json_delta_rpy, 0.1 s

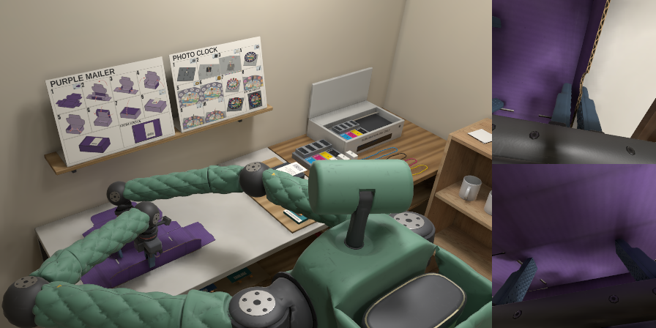R 845 205 18, -46 -1 -89, 2 -100 0, 110. L 727 203 42, -1 -1 -100, -100 -1 1, 10. Base. Camera -456 706 1285, 67 -50 -55, -58 -81 4

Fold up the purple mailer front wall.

{"left": {"position": {"x": 0.2, "y": -0.3, "z": -0.5}, "grip": 0.00}}
